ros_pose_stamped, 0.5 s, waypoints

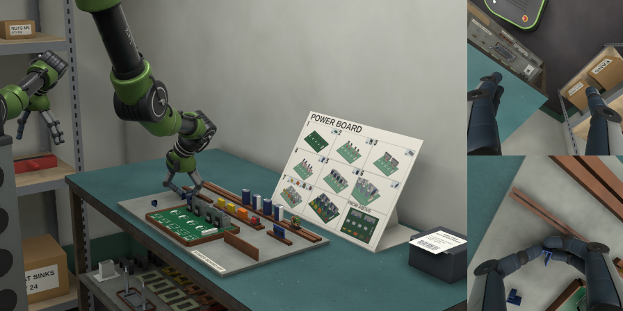R 549 2 15, 13 0 -99, 43 -90 6, 5, tips 0 -12 129, 12 7 130, -12 13 131. L 324 412 175, 0 0 -100, -35 94 0, 126, tips 0 75 145, 12 -74 147, -12 -74 147. Base. Camera -685 -1256 654, 73 63 -28, 65 -76 0
right_pose: {position: {x: 0.5493, y: 0.0020, z: 0.0146}, orientation: {x: 0.973, y: 0.222, z: 0.065, w: 0.015}}
right_gripper: {position: 0.0052}
right_thumb: {thumb_x: 0.0000, thumb_y: -0.0122, thumb_z: 0.1292}
right_index: {index_x: 0.0115, index_y: 0.0070, index_z: 0.1300}
right_middle: {middle_x: -0.0115, middle_y: 0.0133, middle_z: 0.1313}
left_pose: {position: {x: 0.3238, y: 0.4121, z: 0.1749}, orientation: {x: -0.175, y: 0.985, z: 0.000, w: 0.001}}
left_gripper: {position: 0.1261}
left_thumb: {thumb_x: 0.0000, thumb_y: 0.0752, thumb_z: 0.1454}
left_index: {index_x: 0.0115, index_y: -0.0741, index_z: 0.1465}
left_middle: {middle_x: -0.0115, middle_y: -0.0741, middle_z: 0.1465}
base: {forward: 0.0000, left: 0.0000, turn_left: 0.000}

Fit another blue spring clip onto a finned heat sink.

right_pose: {position: {x: 0.5440, y: 0.0062, z: 0.0323}, orientation: {x: 0.966, y: 0.237, z: 0.100, w: 0.003}}
right_gripper: {position: 0.0013}
right_thumb: {thumb_x: 0.0000, thumb_y: -0.0104, thumb_z: 0.1282}
right_index: {index_x: 0.0115, index_y: 0.0068, index_z: 0.1299}
right_middle: {middle_x: -0.0115, middle_y: 0.0097, middle_z: 0.1297}
left_pose: {position: {x: 0.3237, y: 0.4120, z: 0.1750}, orientation: {x: -0.175, y: 0.984, z: 0.000, w: 0.001}}
